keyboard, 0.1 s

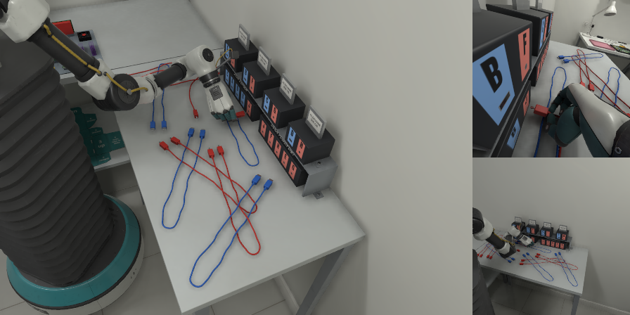R 40 815 901, 41 91 8, 22 -1 -98, 0, tips 16 37 107, 19 52 109, 7 45 63, -10 43 56, -22 42 50. Base. Camera 825, 4 75 66, 100 -6 0

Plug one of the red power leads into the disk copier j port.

> d1 r1 k1 q1
